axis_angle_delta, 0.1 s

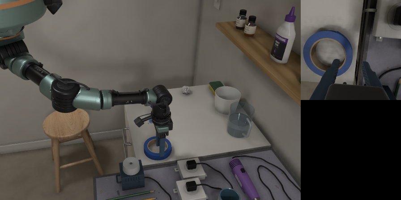R 542 -219 63, 0 0 -100, 0 -100 0, 44. Camera 362 -949 833, 16 80 -58, 98 -20 -1

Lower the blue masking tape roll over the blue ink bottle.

position: 0.2 0.3 -0.3; rotation: -0.49 -0.52 -0.70 0.1
